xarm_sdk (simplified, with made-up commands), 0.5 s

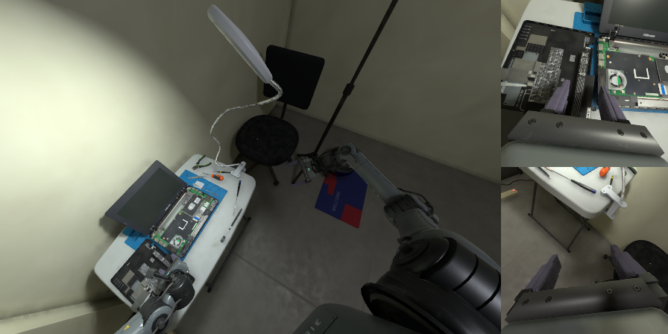R 431 -457 84, 43 56 -71, 90 -25 35, 94. L 422 227 58, 63 26 -73, 38 -93 0, 54. Base. Camera 215 -39 855, 42 -30 -86, -58 -81 0
right.set_servo_cartesian([430.9, -457.3, 83.7, 153.6, -37.7, 91.2])
right.set_gripper_position(850)
left.set_servo_cartesian([421.6, 227.2, 57.7, -179.7, -42.8, 22.0])
left.set_gripper_position(488)
base.move(0.0, 0.0, 0.0)

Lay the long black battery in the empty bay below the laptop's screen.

right.set_servo_cartesian([430.9, -457.3, 83.5, 153.6, -37.7, 91.2])
left.set_servo_cartesian([431.3, 228.8, 38.6, -179.7, -43.2, 22.1])
base.move(-0.1, 0.1, 0.0)
